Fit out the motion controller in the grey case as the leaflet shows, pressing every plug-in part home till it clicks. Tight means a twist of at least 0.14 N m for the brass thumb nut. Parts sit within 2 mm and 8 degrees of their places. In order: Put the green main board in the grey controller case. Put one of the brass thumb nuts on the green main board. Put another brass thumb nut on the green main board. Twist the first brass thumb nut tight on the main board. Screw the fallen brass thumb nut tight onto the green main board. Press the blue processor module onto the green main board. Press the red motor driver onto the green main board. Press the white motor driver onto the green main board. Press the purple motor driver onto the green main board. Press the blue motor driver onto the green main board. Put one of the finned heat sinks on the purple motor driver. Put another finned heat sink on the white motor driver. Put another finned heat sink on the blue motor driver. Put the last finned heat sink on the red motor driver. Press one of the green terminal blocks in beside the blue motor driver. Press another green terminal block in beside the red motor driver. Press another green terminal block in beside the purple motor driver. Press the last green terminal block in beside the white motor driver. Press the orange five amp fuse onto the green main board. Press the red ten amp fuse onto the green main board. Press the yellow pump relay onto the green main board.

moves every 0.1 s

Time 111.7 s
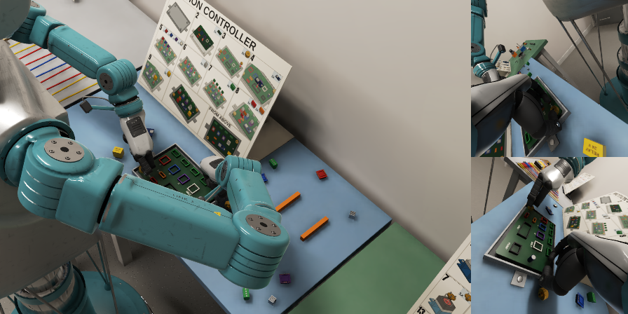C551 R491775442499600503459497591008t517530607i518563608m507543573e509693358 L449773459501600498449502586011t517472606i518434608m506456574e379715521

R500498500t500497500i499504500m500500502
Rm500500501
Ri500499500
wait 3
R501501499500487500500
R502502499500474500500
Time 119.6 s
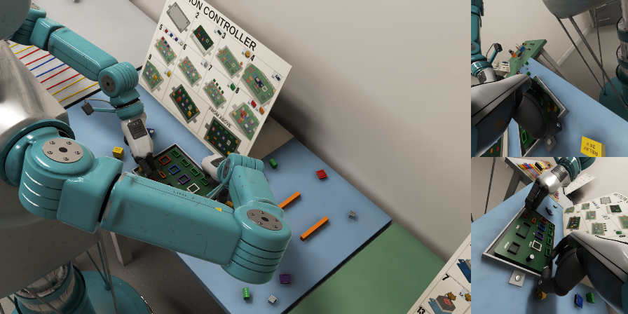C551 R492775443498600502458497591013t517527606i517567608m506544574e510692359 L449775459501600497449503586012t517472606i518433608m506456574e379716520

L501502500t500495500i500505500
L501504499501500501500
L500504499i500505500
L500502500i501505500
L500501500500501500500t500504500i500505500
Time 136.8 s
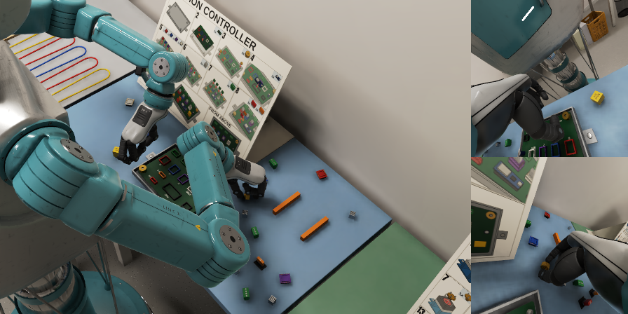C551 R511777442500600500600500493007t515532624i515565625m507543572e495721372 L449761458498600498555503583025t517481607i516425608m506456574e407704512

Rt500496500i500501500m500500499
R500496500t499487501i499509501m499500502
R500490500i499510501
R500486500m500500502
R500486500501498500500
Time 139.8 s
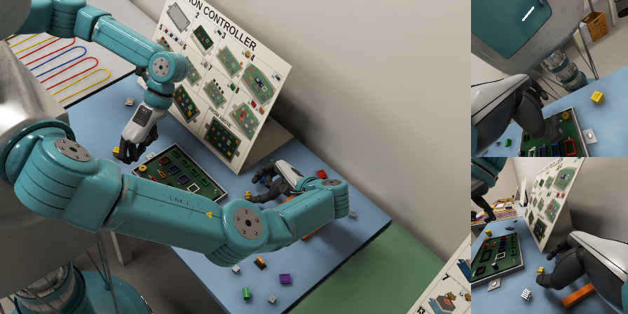C551 R516772442429570504503498600023t515521624i515573625m507543574e502711375 L449761458498600498555503583025t517481607i516425608m506456574e407704513

hold
R498504499500500499500t500502500i500499500
R495507499500501498500t500506500i500496500
R493510499500501498500
R495510500500500498500t500505500i500496500
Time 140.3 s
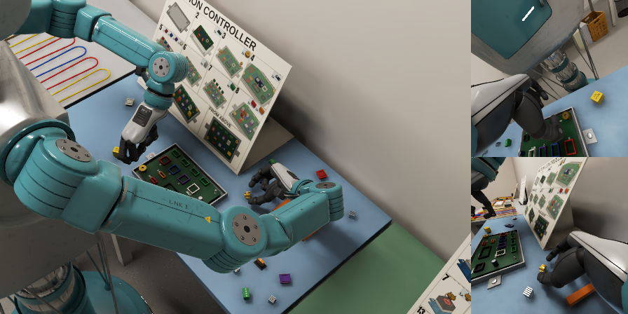C551 R514775442431572504504498600017t515525624i515570625m507543574e501712373 L449761458498600498555503583025t517481607i516425608m506456574e407704513

R497510500t500504500i500496500
R499507500t500504500i500496500
R500504500t500504500i500496500
Rt500504500i500496500
Rt500504500i500496500
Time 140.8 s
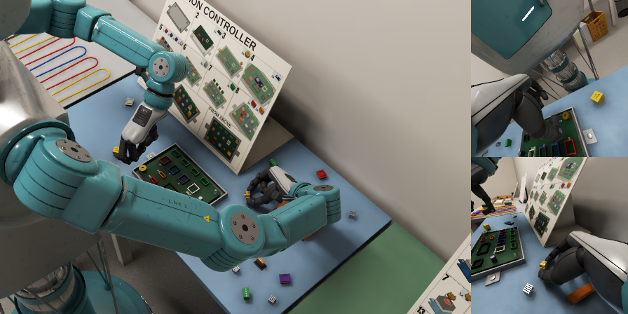C551 R513778442431573504503498600009t516531624i515565625m507543574e501713375 L449761458498600498555503583025t517481607i516425608m506456574e407704513

Rt499504500i500496500
Rt499504500i500495500
Rt499505500i500499500
R500499500t499503499i500497499
R499497500t500507497i501493497m500500498
R499496500500500499500t501509497i502489497m500500497
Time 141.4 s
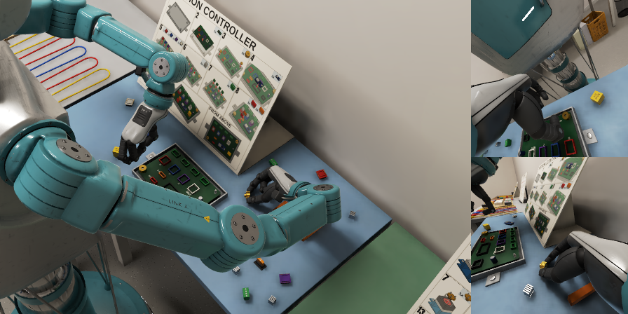C551 R513777442431573504503498600004t515534624i515562625m507543574e501713374 L449761458498600498555503583025t517481607i516425608m506456574e407704513

R500497500500500498500t501506498i501494498m500500497
R500498499500500493500t501504499i501496499m500500497
R498499500500501487500m500500497
R496498500499501481500i500496499m500500497
R495498500499501476500m500500497
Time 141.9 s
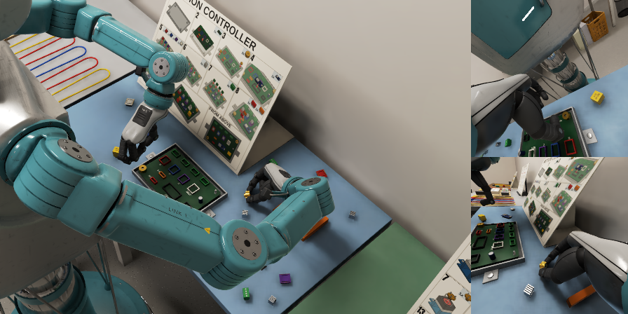C551 R513777442445584503504499600004t516534624i516561625m507544569e502711364 L449761458498600498555503583025t517481607i516425608m506456574e407704513

R495497500499500473500
R494498500499500473500
R494498500500500473500t500505499i501495499
R493499500500500474500i500496499m500501499
R493499500500500474500t501506498i501495498
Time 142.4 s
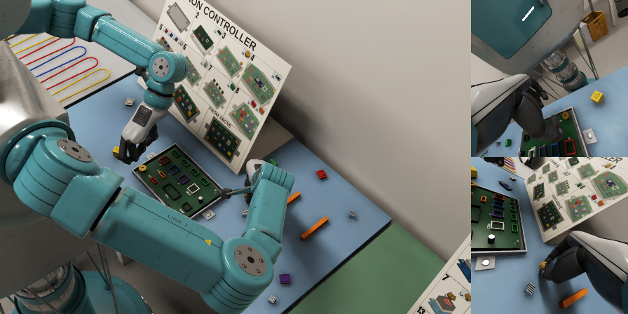C551 R512776442487599501504499600004t516534624i515562625m507544567e503704352 L449761458498600498555503583025t517481607i516425608m506456574e407704513

R494500501500500474500t501505498m500501498
R494500501499500473500t500504499i500496499
R495501501499501472500t500505499i500495499
R496501501500501471500t500506499i501494499
R496502500499501471500t501507498i501493498e484522501
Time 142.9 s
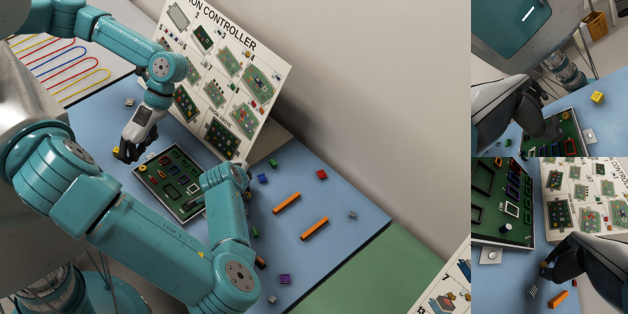C551 R510776442534594500503498600004t516534624i515562625m507545565e497711348 L449761458498600498555503583025t517481607i516425608m506456574e407704513

R496502500499501473500t501509497i501492497m500500499
R496502501499501476500i501490497
R497501500499500482500t501510497i502489497m500500499
R499501500500500488500t501509497i502491497
R500501500500500493500t501505499i501495499m500500499
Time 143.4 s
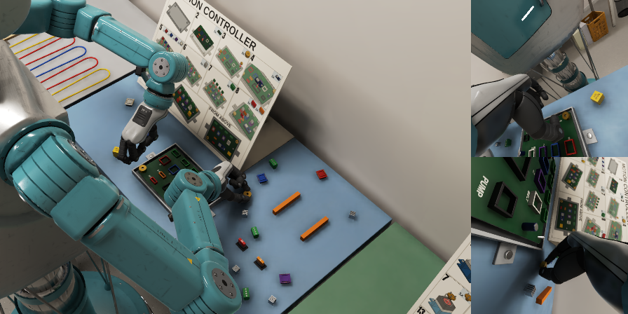C551 R510776442569572499504498600004t516534624i516561625m507545563e490720350 L449761458498600498555503583025t517481607i516425608m506456574e407704512

Rt500504499i500496499m499500500
Rm500500501
Rm500499502
hold
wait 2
R500501500
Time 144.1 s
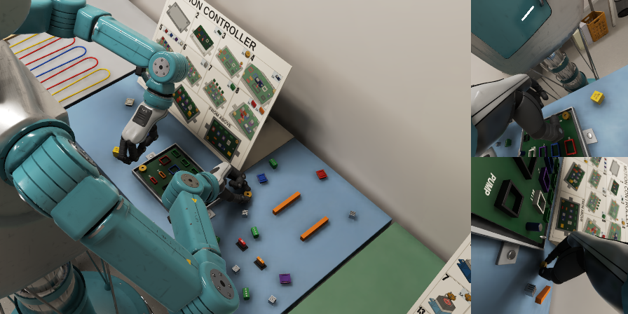C551 R510776442571571499504498600004t516534624i515562625m507544565e490721351 L449761458498600498555503583025t517481607i516425608m506456574e407704512

R500502500
R500503500
R500503500
R500503500
R500500500m500500501
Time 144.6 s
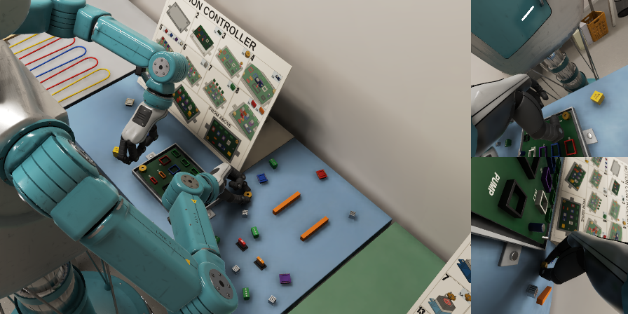C551 R510777442571570499504498600004t515534624i515562625m507544565e489721351 L449761458498600498555503583025t517481607i516425608m506456574e407704512

Rt502506498i501494498
Rm500501500
Ri501493498m500501499
hold
hold
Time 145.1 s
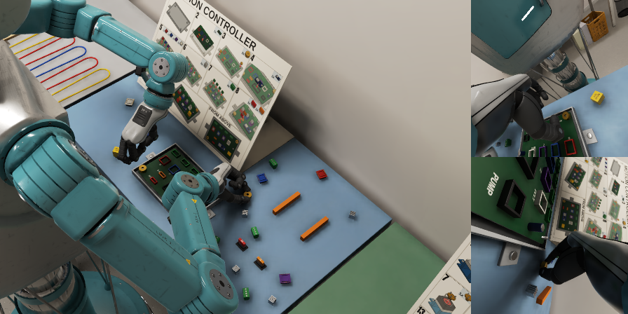C551 R510777442571571499504498600004t516534624i515562625m507545564e490721351 L449761458498600498555503583025t517481607i516425608m506456574e407704512

Rt501506499m500500499
Rt500503499i500497499
Rt500500499i500501500m500500501
Rt500499500m500500501
Rt500498500i500502500
Rt500498500i500502500
Rt500497500i500503500
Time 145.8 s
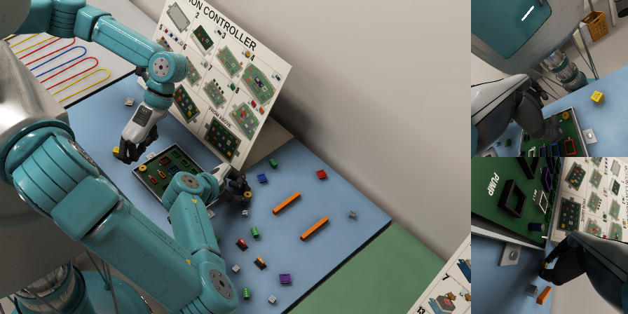C551 R510777442571571499504498600007t515532624i515564625m507545565e490721351 L449761458498600498555503583025t517481607i516425608m506456574e407704512

Rt500494500i500504500m500500502
hold
Rm500498505
Rt500498500m499499507
hold
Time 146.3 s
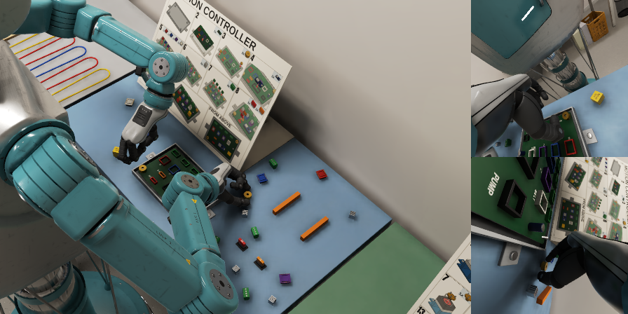C551 R510777442571571499504498600014t515526624i515568625m507543570e490721351 L449761458498600498555503583025t517481607i516425608m506456574e407704512

hold
Rm500500502
hold
hold
R500495500t500495500i500504500 L499502506500498500500
R500490500i500505500 L499505515500494500500
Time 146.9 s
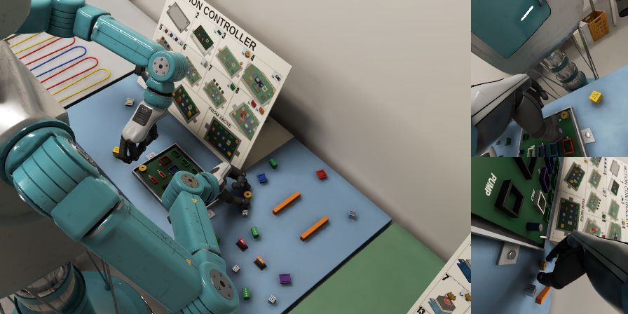C551 R510776442571571499504498600019t515523624i516570625m506543574e490721351 L449762460498600498553503585025t517481607i516425608m506456574e406704513

R500489500 L498510529500489500500
R500492500500499502500 L497514542500484500500
R501496500500495507500 L496518551500481500500
R503498499499492512500 L495520553500480500500
R504499498498487519500 L497520544501483499500
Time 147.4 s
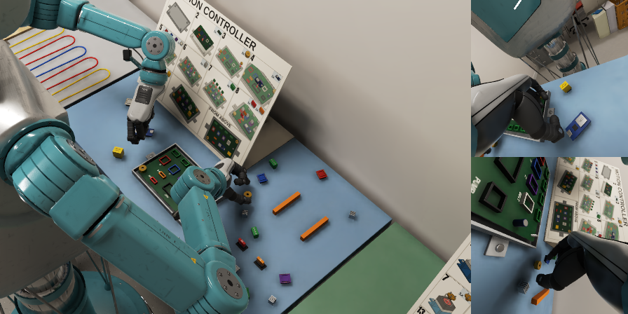C551 R510773442561579504495499600022t515521624i516573625m506543574e493716348 L447770483498600497525503597025t517481607i516425608m506456574e393706522

R504499499498484524500 L497520533501487499500
R504498499498485523500e525460500 L499515519500493500500
R504497500497488520500 L499510508500497500500
R504498500496489517500 L500505502
R504499500496489516500 L500504501
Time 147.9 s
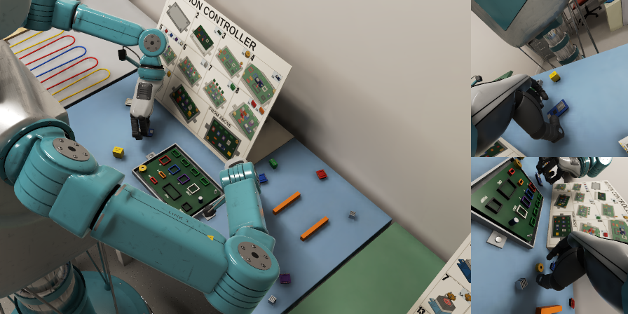C551 R510773442528596510472499596022t515521624i516573625m506543574e505698349 L446776490499600497516503599025t517481607i516425608m506456574e388708523

R504499500496490515500 L500503500
R504499501495491514500e507493514
R503500501494491514500e502506513 L500501500
R501500501495491513500 L500501500e501497501
R501499501496493511500
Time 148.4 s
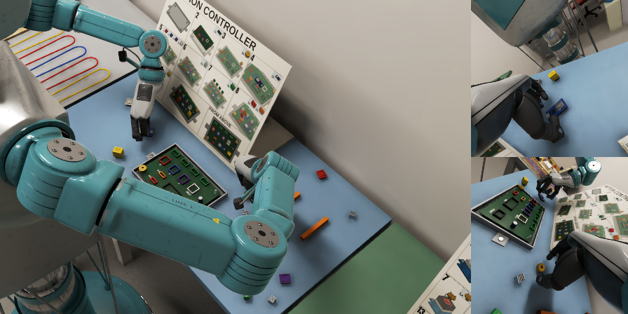C551 R511773442503600504457498590022t515521624i516573625m506543574e508695356 L446777490499600498516503599025t517481607i516425608m506456574e388708523

R500499501498495507500
R499501500
hold
R500502500
hold
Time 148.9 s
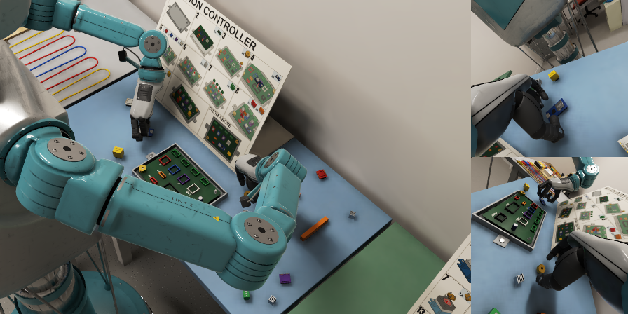C551 R511773442499600503455497589022t515521624i516573625m506543574e508696359 L447777490499600497516503599025t517481607i516425608m506456574e389707523

hold
L500500500500499500500i500501500
R501502499t500504500i500496500 L500502500t500496500i500505500
R501504499499499500500 L499505501500498500500
R501507500i500496500 L498507501500498500500t500496500i501505500
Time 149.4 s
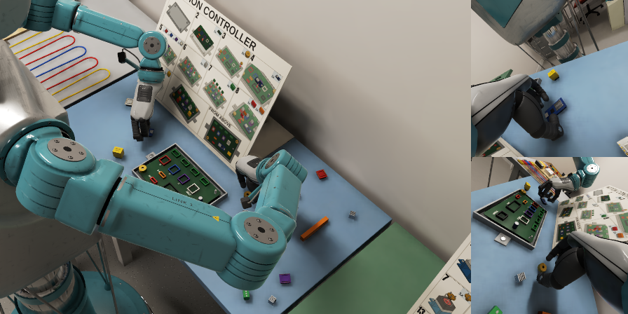C551 R511774442499600502454497589019t515523624i516571625m506543574e508697359 L446778490499600497515503599020t517478607i517429608m506456574e388708522

R501507501t500503500i500496500 L498507501500498500500i501505500
R500506500i500496500 L499506500t500498500i500505500
R500504500t500502501i500496500 L500504500t500497500i500505500
R500503500t500503500i500496500 Lt501497500i501505500
Rt500503500i500496500 L500501500t501496500i501505500
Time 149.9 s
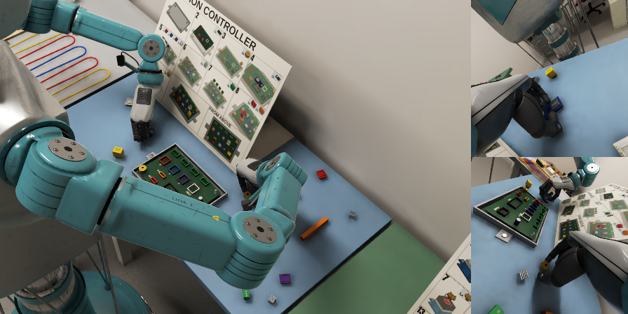C551 R512777442499600502454498589012t515527624i516565625m506543574e508698360 L446780491499600497513503599011t517473607i518437608m506456574e388709522

Rt500504500i500496500 Lt501496500i501505500
Rt500504500i500495500 Lt500501499i500501499
Rt500504500i500495500 Lt500498499i500503498m500500499
Rt499504500i500495500 Lt500497498m500500497
Rt500502499i500497499 Lt500496499i500504499
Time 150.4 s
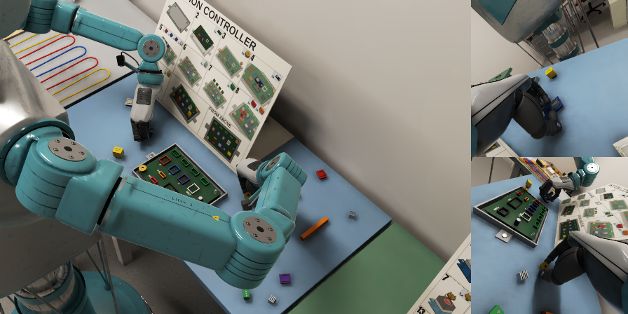C551 R512777442499600502454498589006t515531625i516560626m506543574e508698360 L446780490499600497513503599010t518472606i518438608m506456572e388709522

R500499500t500506498i501493497m500500498 Li501505498m500500497
R500494500500499500500t501511497i502489496m500500497 Lm500500497
R498487500500498500500t501511497m500500497 Lm500500497
R491480501500494500500t501512497m500500497
R481478502500489500500i501490497m500500497
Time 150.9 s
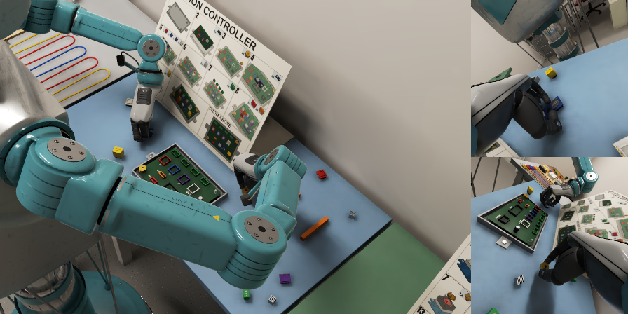C551 R510772442499600502450498587004t515532624i516559625m506543571e508696359 L446780491499600497513503599010t518471607i518437608m506456568e388709522

R469484502500481500500m500500497
R461492502500476500500i502489496m500500497
R464498503500479501500
R474502502500485501500m500500497
R486505501500492500500
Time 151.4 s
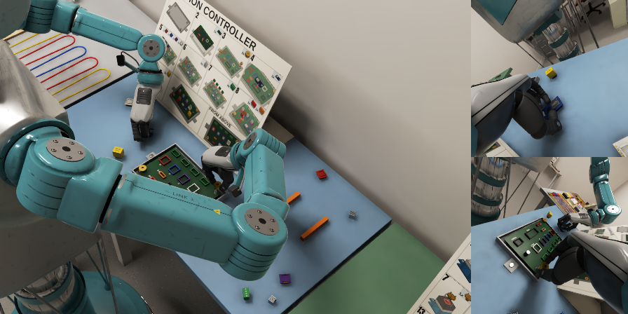C551 R493768443498600502424498564004t515532624i516559625m506544566e509696363 L446780491499600497513503599010t518471607i518437608m506456568e388709522

R495505500500497500500m500500497
R499503500
R500502500
Rm500501499
R501501500
